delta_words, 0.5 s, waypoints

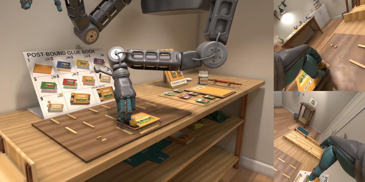R -331 -100 831, 0 100 0, -69 0 -73, 96, tips 15 -12 123, 21 106 124, 4 106 125, -13 107 122. L -51 280 741, -1 100 0, -37 -1 93, 34, tips 15 -22 124, 24 -72 126, 6 -71 125, -10 -40 66. Base. Camera 333, 0 24 97, 100 0 0

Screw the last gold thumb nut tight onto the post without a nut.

R right 0 L down 1 away 1 tipright 1 close 12t500494500i500507500m500506500r500500500
